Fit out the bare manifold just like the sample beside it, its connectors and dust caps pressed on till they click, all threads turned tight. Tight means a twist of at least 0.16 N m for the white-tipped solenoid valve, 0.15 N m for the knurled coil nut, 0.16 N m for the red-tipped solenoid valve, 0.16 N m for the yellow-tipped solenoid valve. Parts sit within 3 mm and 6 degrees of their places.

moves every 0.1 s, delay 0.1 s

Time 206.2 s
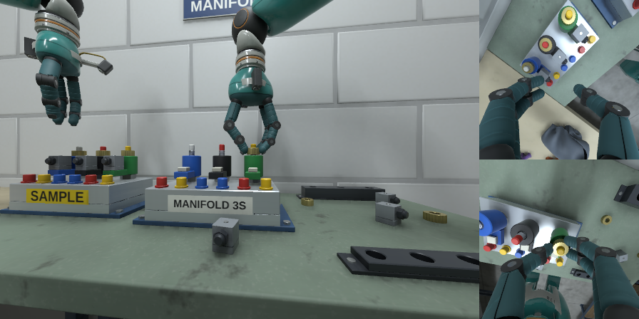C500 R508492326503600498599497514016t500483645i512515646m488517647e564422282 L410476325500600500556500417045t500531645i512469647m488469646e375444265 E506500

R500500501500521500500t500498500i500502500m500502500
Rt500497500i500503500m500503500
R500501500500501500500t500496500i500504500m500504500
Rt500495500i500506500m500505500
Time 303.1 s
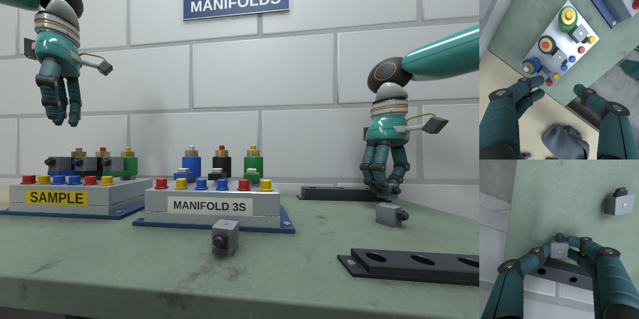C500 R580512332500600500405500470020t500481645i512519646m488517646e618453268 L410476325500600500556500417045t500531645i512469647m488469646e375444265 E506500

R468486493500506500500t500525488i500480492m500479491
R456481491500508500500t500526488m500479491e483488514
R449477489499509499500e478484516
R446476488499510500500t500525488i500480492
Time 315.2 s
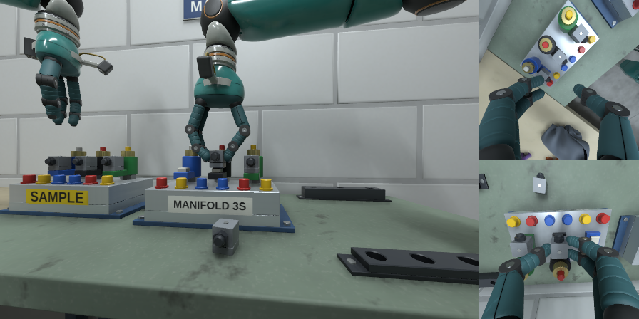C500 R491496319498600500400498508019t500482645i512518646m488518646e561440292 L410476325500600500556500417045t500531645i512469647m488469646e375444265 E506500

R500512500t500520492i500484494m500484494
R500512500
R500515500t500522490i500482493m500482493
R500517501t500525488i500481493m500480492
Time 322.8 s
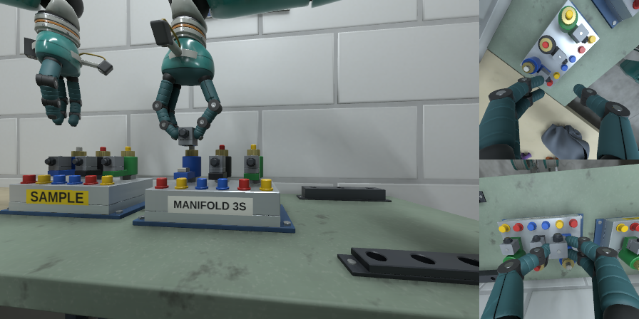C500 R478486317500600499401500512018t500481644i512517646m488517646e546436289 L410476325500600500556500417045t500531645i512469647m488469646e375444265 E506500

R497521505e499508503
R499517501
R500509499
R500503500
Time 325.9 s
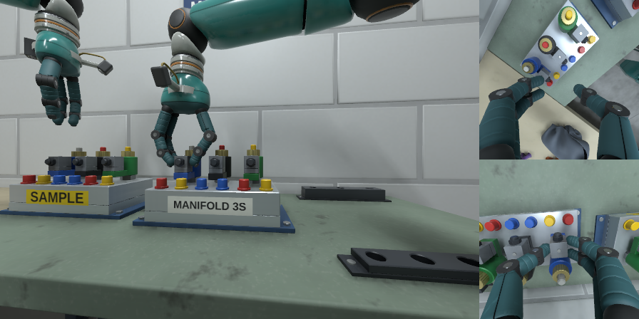C500 R475497321497600499401497513023t500479645i512519647m488519647e545442292 L410476325500600500556500417045t500531645i512469647m488469646e375444265 E506500

Rt500494501i500507500m500506500
Rt500496501m500506500
Rm500504500
Rt500499500
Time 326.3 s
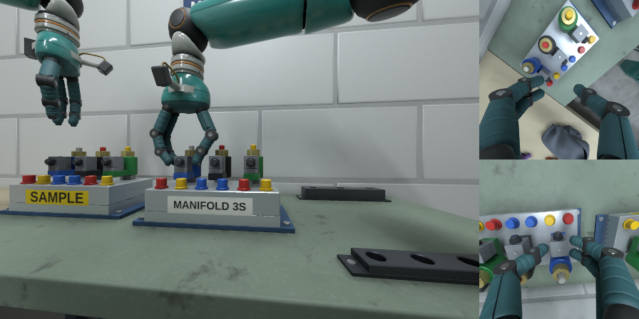C500 R475497321497600499401497513033t500474645i512525647m488524646e545442292 L410476325500600500556500417045t500531645i512469647m488469646e375444265 E506500

R500499500
R500492500t500499500
R501482499
R504468497
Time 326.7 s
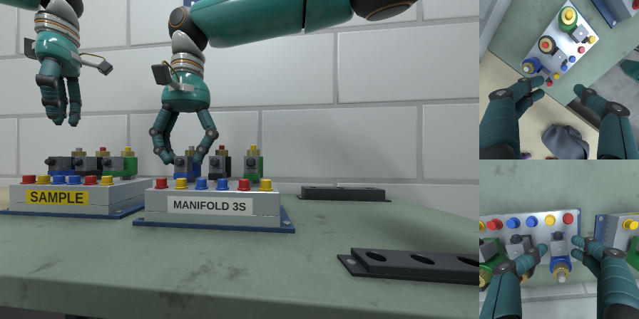C500 R475496321497600499401497513036t500473645i512526647m488526646e545442291 L410476325500600500556500417045t500531645i512469647m488469646e375444265 E506500

R509458493
R521458485500500499500e519474491
R533462477
R542468472501500499500
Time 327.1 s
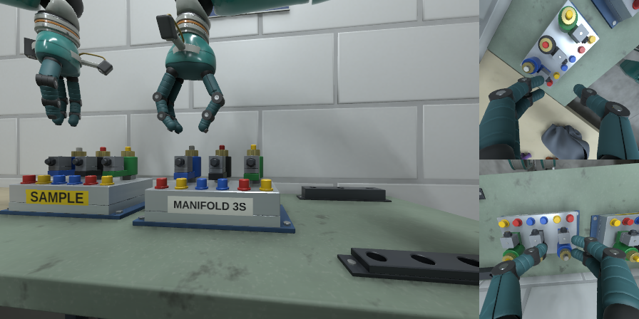C500 R480480318498600499401498513036t500473645i512527647m488526646e549433288 L410476325500600500556500417045t500531645i512469647m488469646e375444265 E506500

R544476471501500498500
R537485475
R526494482499500498500e526493492
R514505491
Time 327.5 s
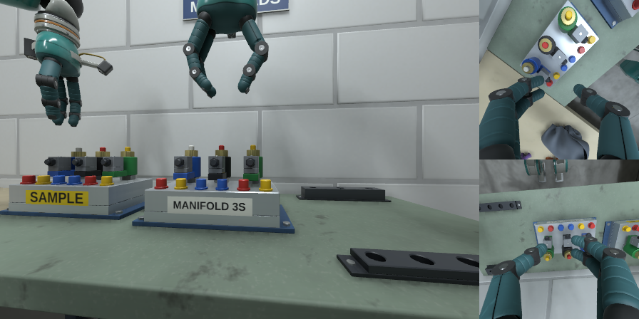C500 R498469306499600501401499513036t500473645i512527647m488526646e567426285 L410476325500600500556500417045t500531645i512469647m488469646e375444265 E506500

R504513497
R500511500
hold
hold
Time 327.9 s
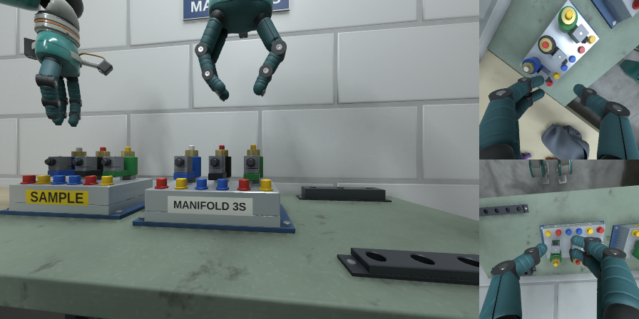C500 R501472303500600500401500513036t500473645i512527647m488526646e572427284 L410476325500600500556500417045t500531645i512469647m488469646e375444265 E506500

hold
hold
hold
hold
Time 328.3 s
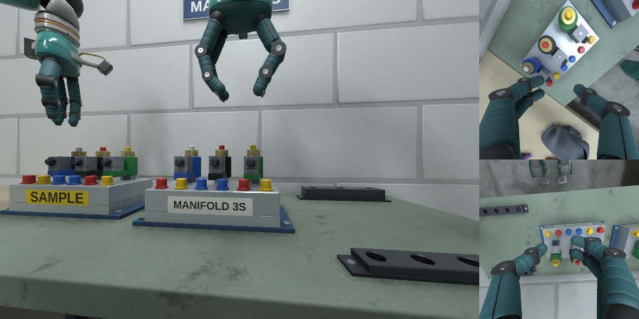C500 R501472303500600500401500513036t500473645i512527647m488526646e572427284 L410476325500600500556500417045t500531645i512469647m488469646e375444265 E506500

hold
hold
hold
hold
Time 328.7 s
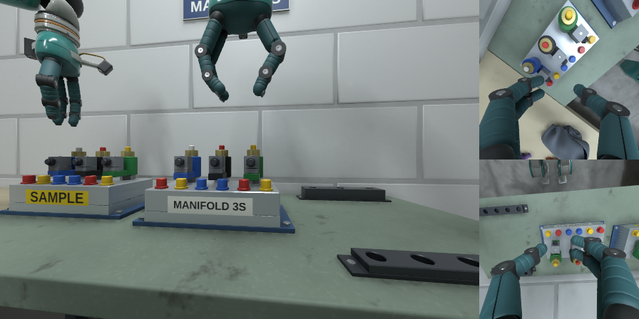C500 R501472303500600500401500513036t500473645i512527647m488526646e571427284 L410476325500600500556500417045t500531645i512469647m488469646e375444265 E506500

done
